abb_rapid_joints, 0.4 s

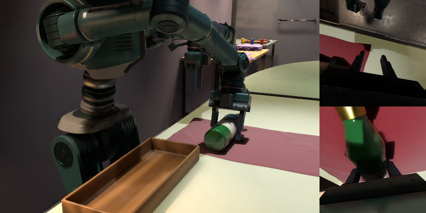R joints 102 -1 -124 82 -77 79 -14, 449 -34 17, 1 -34 -94, 100 1 1, 62. L joints 76 42 -74 137 88 -102 95, 290 129 110, 0 0 -100, -3 100 0, 46. Torso joints 482. Base. Camera 720 -952 363, -45 85 -27, 88 47 0
T_ROB_R: MoveAbsJ [101.8,-0.6,-123.6,81.9,-77.4,78.6,-14.5], vmax, fine, tool0;
T_ROB_R: g_MoveTo 61.6;
T_ROB_L: MoveAbsJ [76.3,42.2,-73.6,137.1,88.3,-102.1,94.8], vmax, fine, tool0;
T_ROB_L: g_MoveTo 46.4;
Set_torso [481.9];
Set_base [0.0,0.0,0.0];

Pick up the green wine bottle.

T_ROB_R: MoveAbsJ [101.9,-0.3,-123.6,82.3,-77.5,78.5,-14.4], vmax, fine, tool0;
T_ROB_R: g_MoveTo 77.6;
T_ROB_L: MoveAbsJ [76.3,42.2,-73.6,137.2,88.4,-102.1,94.9], vmax, fine, tool0;
Set_base [0.0,-0.1,0.0];
